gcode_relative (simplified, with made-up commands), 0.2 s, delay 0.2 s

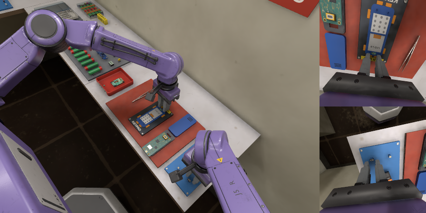R 441 -238 811, -1 0 -100, 9 100 0, 18. L 569 17 814, 0 0 -100, 9 100 0, 18. Base. Camera 215 -264 1406, 46 39 -80, 71 -70 6

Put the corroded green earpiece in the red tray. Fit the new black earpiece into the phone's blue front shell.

T1 G91 G1 X0.0 Y-0.1 Z0.0 A0.5 B0.0 C0.5 S9.2
T2 G91 G1 X0.0 Y0.0 Z0.0 A0.0 B0.0 C0.0 S9.2
